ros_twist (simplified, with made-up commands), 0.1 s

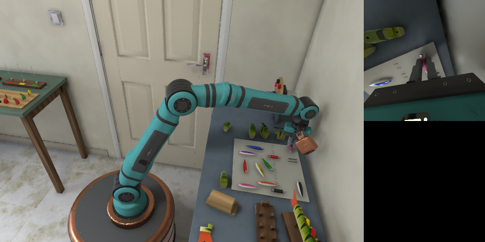R 843 255 35, 0 0 -100, 99 -15 0, 13. Base. Camera 518 -733 875, -18 77 -61, 97 22 0

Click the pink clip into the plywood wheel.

twist: {linear: {x: -0.169, y: 0.103, z: 0.123}, angular: {x: -0.03, y: 0.10, z: 0.81}}
gripper: {position: 0.000}
cmd_vel: {linear: {x: 0.000, y: 0.000}, angular: {z: 0.00}}
